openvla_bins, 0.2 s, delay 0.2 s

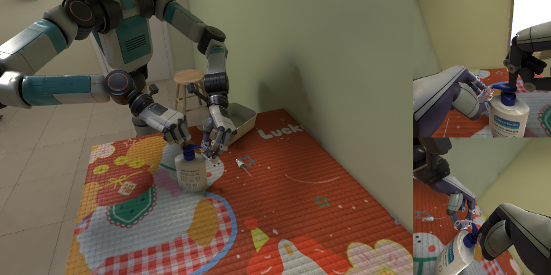R -58 18 595, 38 82 43, 78 -2 -63, 0, tips 21 45 80, 18 48 118, 6 37 87, -9 31 78, -19 32 71. L 6 39 624, -36 92 12, -53 -31 79, 21, tips 14 -29 121, 23 -65 123, 5 -66 122, -8 -29 64, -17 -31 56. Camera 1319, -6 -77 -64

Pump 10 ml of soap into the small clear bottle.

128 113 115 128 128 128 0 128 128 128 128 128 128 128 128 128 128 128 128 128 128 128 128 128 128 128 128 128 16 128 128 128 128 128 128 128 128 128 128 128 128 128 128 128
